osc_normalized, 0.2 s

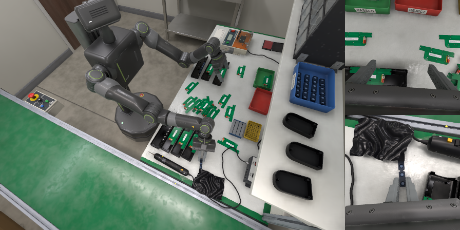R 760 -320 776, 17 -53 -83, -95 -30 0, 13. L 697 226 864, 53 0 -85, 0 -100 0, 110. Camera 754 -542 1623, -26 41 -87, 90 44 -6

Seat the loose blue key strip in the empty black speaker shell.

[-0.042, 0.113, 0.062, 0.000, 0.000, 0.000, 1.00, 0.000, 0.000, 0.000, 0.000, 0.000, 0.000, -1.00]
